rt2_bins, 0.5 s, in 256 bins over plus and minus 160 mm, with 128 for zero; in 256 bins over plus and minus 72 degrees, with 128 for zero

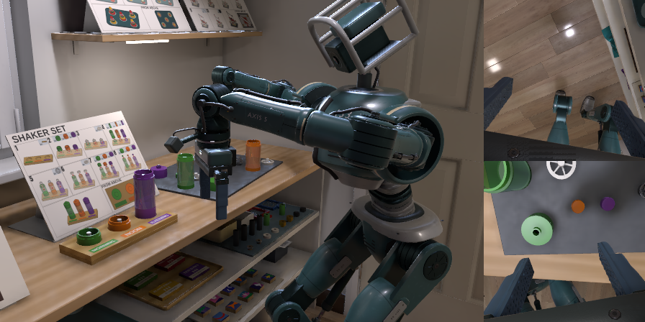R 287 -425 172, 1 1 -100, -57 -82 -1, 73. L 502 212 199, 0 0 -100, 0 -100 0, 110. Base. Camera 752 1104 558, -32 -91 -28, -95 33 1

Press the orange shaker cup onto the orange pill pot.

0 55 68 118 128 128 128 87 128 128 128 128 128 128 0 128 128 128
